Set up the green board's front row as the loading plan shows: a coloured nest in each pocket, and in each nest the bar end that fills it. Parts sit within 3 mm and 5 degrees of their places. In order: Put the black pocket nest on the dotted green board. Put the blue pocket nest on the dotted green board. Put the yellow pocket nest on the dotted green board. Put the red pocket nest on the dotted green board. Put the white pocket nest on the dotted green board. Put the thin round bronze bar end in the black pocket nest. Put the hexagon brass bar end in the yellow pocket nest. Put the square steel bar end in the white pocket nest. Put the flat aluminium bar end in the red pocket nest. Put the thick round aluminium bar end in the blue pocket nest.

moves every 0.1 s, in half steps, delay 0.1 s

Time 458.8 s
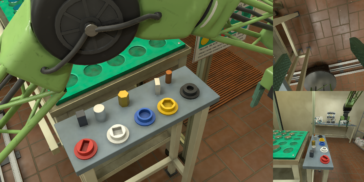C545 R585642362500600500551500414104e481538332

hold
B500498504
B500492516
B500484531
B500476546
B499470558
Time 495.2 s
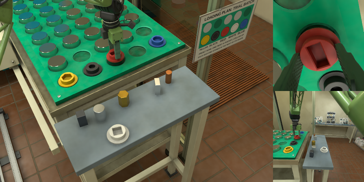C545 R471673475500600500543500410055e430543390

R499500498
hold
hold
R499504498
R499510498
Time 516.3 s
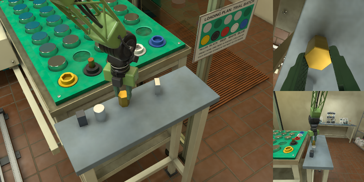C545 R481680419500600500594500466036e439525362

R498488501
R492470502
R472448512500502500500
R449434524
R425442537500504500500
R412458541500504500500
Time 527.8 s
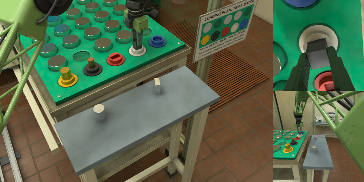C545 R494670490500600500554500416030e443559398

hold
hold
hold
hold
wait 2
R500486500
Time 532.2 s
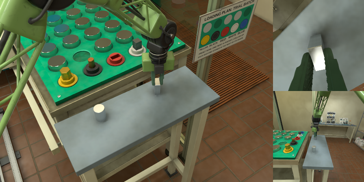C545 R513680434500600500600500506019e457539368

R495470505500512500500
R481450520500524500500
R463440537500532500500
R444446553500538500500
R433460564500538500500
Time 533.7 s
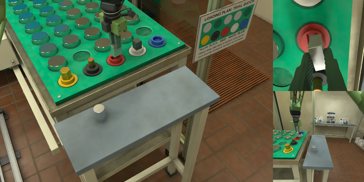C545 R472663474501600500562499422019e429538385

R493504506501522502500
hold
hold
hold
R499508498500498500500
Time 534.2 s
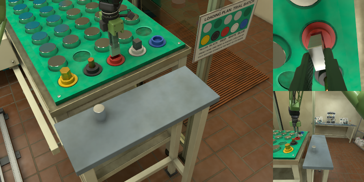C545 R471663474500600500554500416019e429539386

R498518499500496500500
R498526501
R500528500
R502524499
R500518500
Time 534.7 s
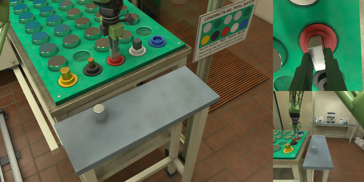C545 R471669474500600500555500417019e430541388

hold
hold
R500500500
hold
R500500500500500500523
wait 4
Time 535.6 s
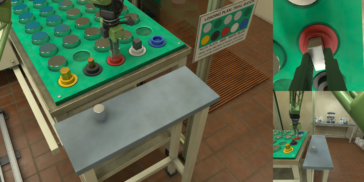C545 R471671474500600500555500417026e430542389

hold
hold
hold
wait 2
R500486500
R499472496
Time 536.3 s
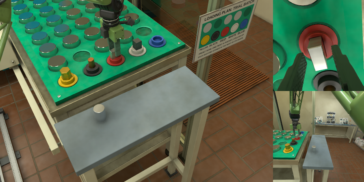C545 R471670474500600500555500417043e429541388

R497464480
R493470460500500500520
R489482430
R487494406
R485502392
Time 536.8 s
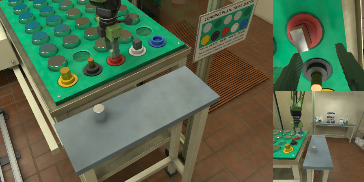C545 R469664460500600500555500417063e427531378

R482506391
R481508393
R483510393
R484512390
R482510391
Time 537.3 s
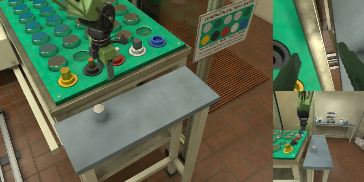C545 R464666431500600501556501417063e425519362

R481508393
R483510399
R486508412
R491508428
R493504450
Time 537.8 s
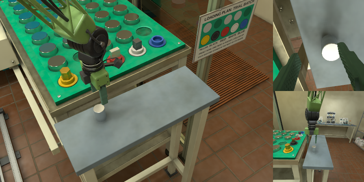C545 R461669406500600501556501417063e424511349

R494502471
R499502488
hold
R500500500
hold
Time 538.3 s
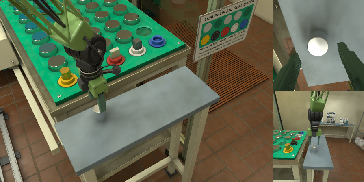C545 R460669402500600500556500417063e424510348

R500502500
R500510500
R500520500
R498536501
R500548500
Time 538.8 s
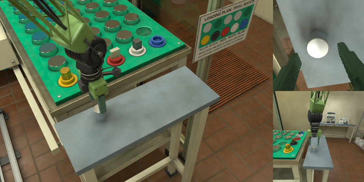C545 R460673402500600500556500417063e426512351

R501538502
R501522502501500498460
R500510500501500498460
R500508500500500500460
hold
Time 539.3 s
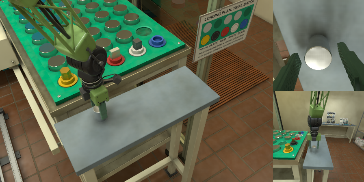C545 R460680402500600500556500417063e428516355

hold
hold
R500500500500500500460
R500500500500500500460
R500500500500500500490
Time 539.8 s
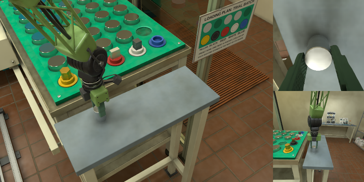C545 R460680402500600500556500417039e429516355

R500500500500500500490
R500500500500500500490
hold
R500496500
R500484500
R503468503
R511446516
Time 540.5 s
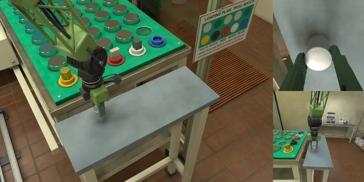C545 R460678402500600500556500417039e427514353

R520428534
R532430557
R544446577
R552470590
R552480591
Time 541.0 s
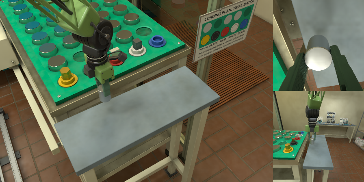C545 R468662416500600500556500417039e426514353

R555490593
R555496595
R555500595
R553500595
R555500595
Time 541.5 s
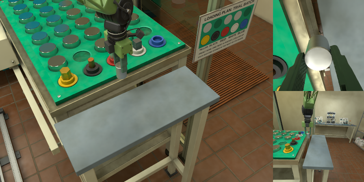C545 R482660442500600499556500417039e434526367

R555500595
R555500593
R553500595
R555500595
R555502595
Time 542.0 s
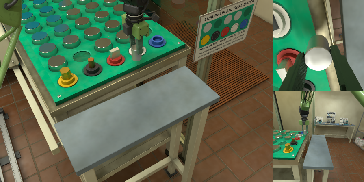C545 R496660467500600499556500417039e443544383

R555502593
R555502595
R555504593
R551506588
R545508575
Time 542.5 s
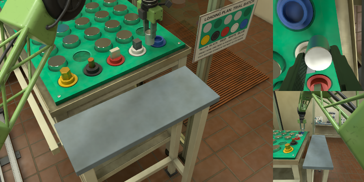C545 R511660493500600499556500417039e453570400

R537510560
R523512539
R512512520
R504508505
hold
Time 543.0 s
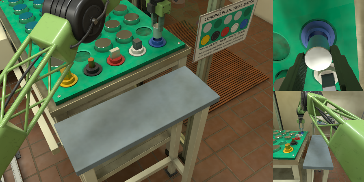C545 R517663505500600500556500417039e457585407

hold
R500496500
R500500500
R500506500
R500516500
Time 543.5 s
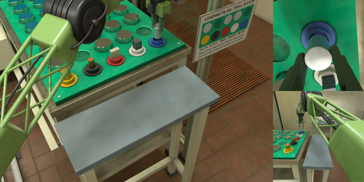C545 R517664504500600500556500417039e457585407

R501524502
R501528502
R500524500
R499518498
hold
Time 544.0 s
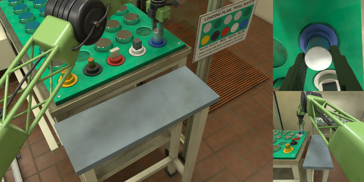C545 R517670505500600500556500417039e457587408

R500502500
hold
hold
R500500500500500500523
hold
hold
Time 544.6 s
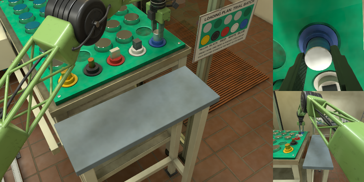C545 R517671505500600500556500417045e457587408

hold
hold
hold
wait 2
R500488500
R499474498
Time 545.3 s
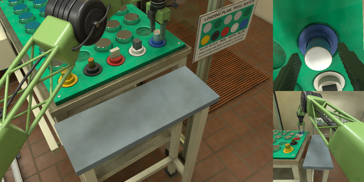C545 R517670505500600500556500417062e457587408

R499458488
R498452469
R496456439
R493466415
R492476403
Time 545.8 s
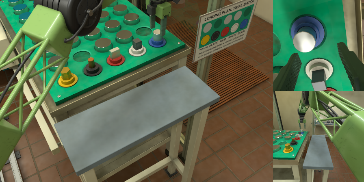C545 R517660493500600500555500417062e455570398

R489480401
R491484399
R490486397
R491488401
R493488407
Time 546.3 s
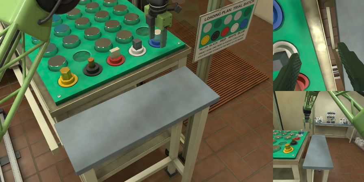C545 R515656466500600501556500417062e452546380

R493490421
R493492438
R497494459
R499496473
hold
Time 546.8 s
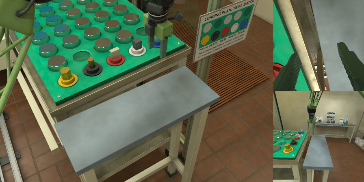C545 R514654451500600500556500417062e450537370

hold
R500500500
hold
hold
hold
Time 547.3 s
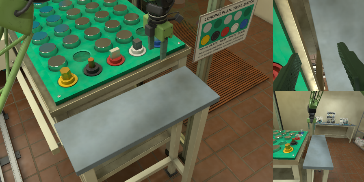C545 R514654450500600500556500417062e450536370

hold
hold
hold
hold
hold
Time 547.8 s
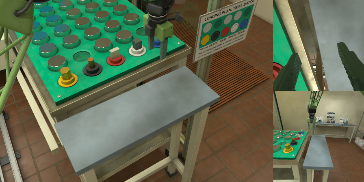C545 R514654450500600500556500417062e450536370

done
